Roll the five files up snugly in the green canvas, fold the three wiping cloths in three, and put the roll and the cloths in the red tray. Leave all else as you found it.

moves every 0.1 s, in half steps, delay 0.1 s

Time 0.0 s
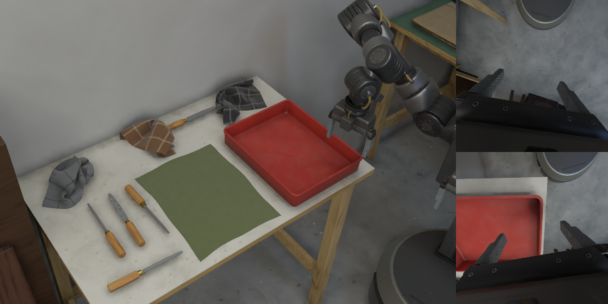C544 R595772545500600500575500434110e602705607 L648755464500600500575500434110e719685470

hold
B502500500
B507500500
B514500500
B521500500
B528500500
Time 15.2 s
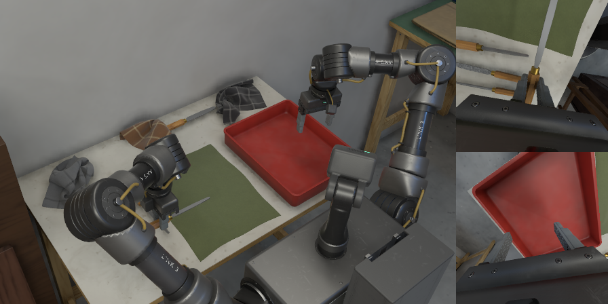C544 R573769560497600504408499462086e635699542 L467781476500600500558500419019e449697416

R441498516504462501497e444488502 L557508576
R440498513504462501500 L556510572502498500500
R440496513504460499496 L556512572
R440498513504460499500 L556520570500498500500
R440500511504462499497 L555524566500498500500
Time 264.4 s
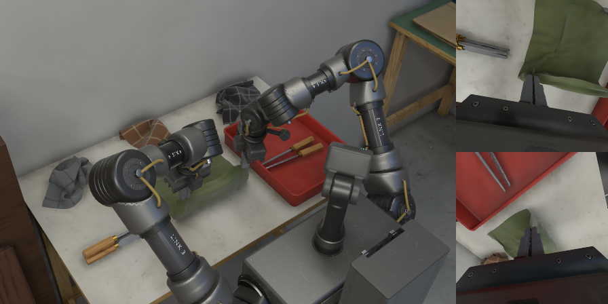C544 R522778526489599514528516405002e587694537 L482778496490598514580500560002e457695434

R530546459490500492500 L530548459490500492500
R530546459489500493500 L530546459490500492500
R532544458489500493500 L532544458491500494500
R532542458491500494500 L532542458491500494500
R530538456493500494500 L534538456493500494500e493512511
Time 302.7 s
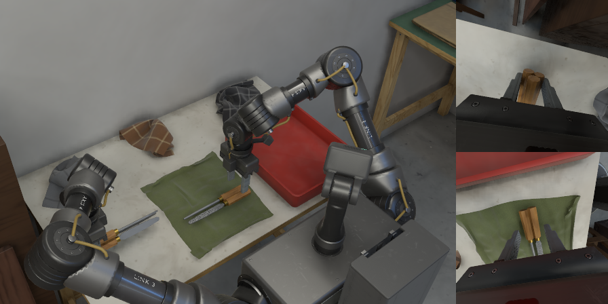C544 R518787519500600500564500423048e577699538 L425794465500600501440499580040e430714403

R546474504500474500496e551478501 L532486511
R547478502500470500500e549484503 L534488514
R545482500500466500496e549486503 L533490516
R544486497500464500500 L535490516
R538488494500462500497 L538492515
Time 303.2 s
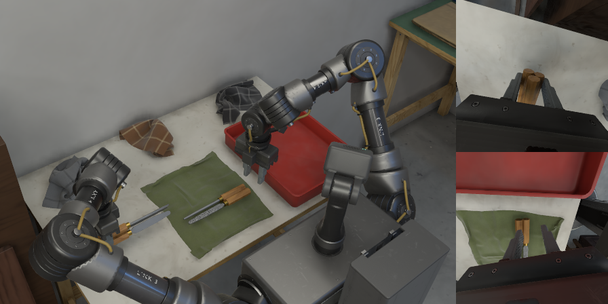C544 R529781520500600500581500442037e589694538 L433791468500600500440499580040e432711406

R534490493500462500500 L540492515
R530492492500464498497 L539494517
R528494492500464498500 L543494520
R526496492500462500497 L545496520
R525496491500462500500e525494497 L547496521e515486524
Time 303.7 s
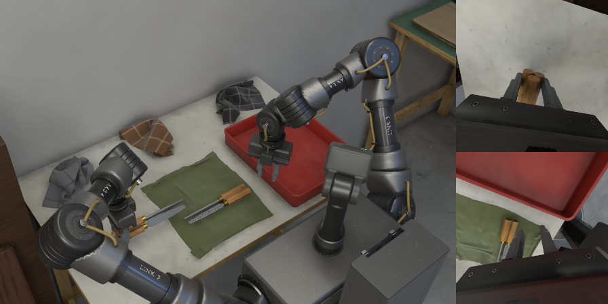C544 R538779518500600500596500471031e597692538 L442789472500600500440499580040e434709411

R523496491500462500500e522494495 L547498521
R519496490500462500500e517494496 L547496521
R516498491500462500500e515496499 L548498523
R512500490500462500500e509498498 L546500523
R510500490500462500497e507498497 L546500523
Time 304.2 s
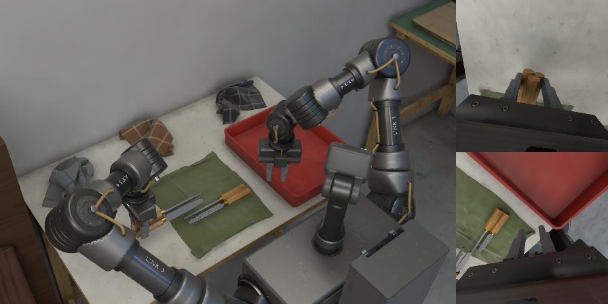C544 R543778516500600500600500505028e603691538 L454789478500600500440499580040e438706418

R508500490500462500507 L546498523
R506498491500464500500 L548498523
R506500491500464500500 L548500523
R506500491500462500500 L548502525
R506500493500464500500 L546502525
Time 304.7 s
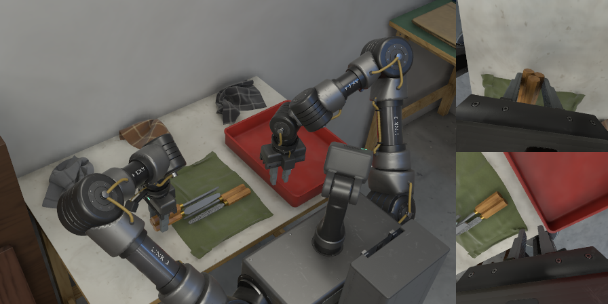C544 R545778513500600500593500537025e604691537 L466789484500600500440499580040e442705427

R503500495500470500500 L543500526
R503500497500476500500 L543502526
R502500498500482500500e503496495 L541506526
L534510522
L525512516
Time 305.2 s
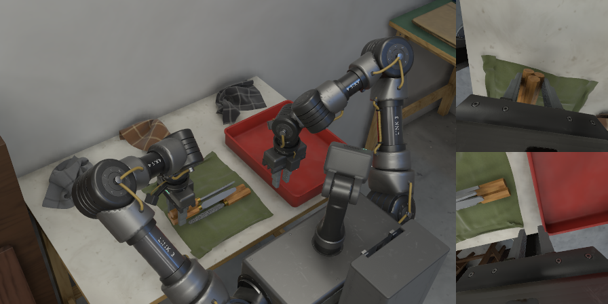C544 R546778512500600500581500559025e604691537 L477790490500600500440500580040e447705437

L516510510e511500517
L511508507
hold
hold
hold
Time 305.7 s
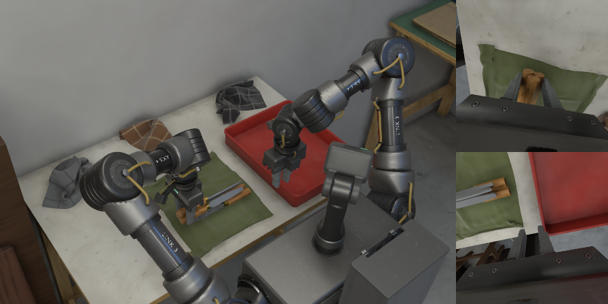C544 R546778512500600500580500560025e605690537 L481793493500600500440500580040e449705441

L500498500
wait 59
L500500500
L502504500503500497500
L502508500506500493500
L500510498506500493500
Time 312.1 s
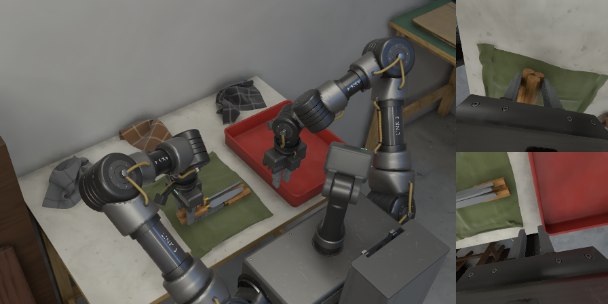C544 R546778512500600500580500560025e605690537 L482794493501600502440499580040e449705441

L500512498504500493500
L500514498503500495500
L500514500
L500512500
L500508500
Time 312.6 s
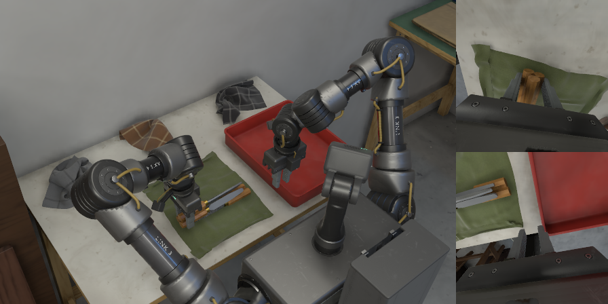C544 R546778512500600500580500560025e605690537 L481797493505600504440500580040e444709439

L500504498
L500502498
hold
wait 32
L500498500500500500507
hold
